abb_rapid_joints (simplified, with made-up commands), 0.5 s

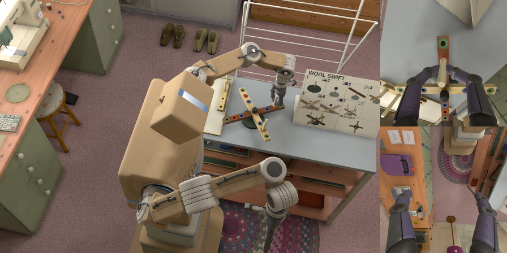R joints 155 5 -144 72 -85 71 36, 390 -242 555, 3 0 -100, 0 100 0, 126, tips 0 -74 146, 0 74 147. L joints 82 55 -112 50 -65 13 -148, 388 577 115, -1 2 -100, 55 -83 -2, 6, tips 0 10 145, 0 -12 146. Torso joints 613. Base. Camera 246 -703 1793, -12 52 -84, 97 23 0
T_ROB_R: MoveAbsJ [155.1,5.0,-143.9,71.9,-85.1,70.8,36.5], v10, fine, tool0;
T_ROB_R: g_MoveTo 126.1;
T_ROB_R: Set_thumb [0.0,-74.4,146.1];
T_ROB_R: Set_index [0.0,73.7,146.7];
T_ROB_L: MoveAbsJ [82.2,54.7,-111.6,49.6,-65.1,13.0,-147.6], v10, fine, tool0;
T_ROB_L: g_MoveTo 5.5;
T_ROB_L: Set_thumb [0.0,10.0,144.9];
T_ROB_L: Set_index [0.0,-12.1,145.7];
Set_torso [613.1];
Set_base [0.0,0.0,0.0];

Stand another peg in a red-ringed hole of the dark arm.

T_ROB_R: MoveAbsJ [155.1,4.8,-144.0,71.7,-85.1,71.0,36.5], v10, fine, tool0;
T_ROB_R: Set_index [0.0,73.6,146.8];
T_ROB_L: MoveAbsJ [80.3,53.6,-111.9,47.5,-63.3,14.0,-147.9], v20, fine, tool0;
T_ROB_L: g_MoveTo 0.0;
T_ROB_L: Set_thumb [0.0,-17.5,128.0];
T_ROB_L: Set_index [0.0,29.1,117.4];
